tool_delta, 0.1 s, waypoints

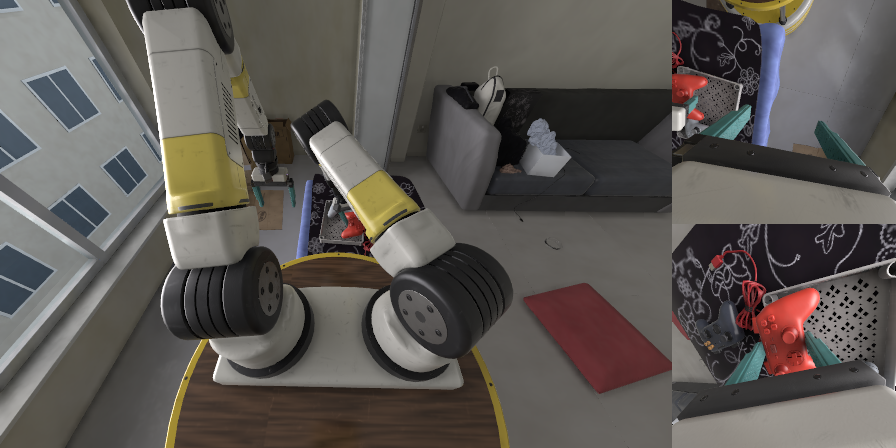R 88 749 686, 35 94 -3, -93 35 8, 68. L -221 580 626, 0 100 0, -100 0 2, 110. Camera 840, 0 75 67, 100 0 0

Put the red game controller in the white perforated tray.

R500505512499499499490 L500499500500500500500
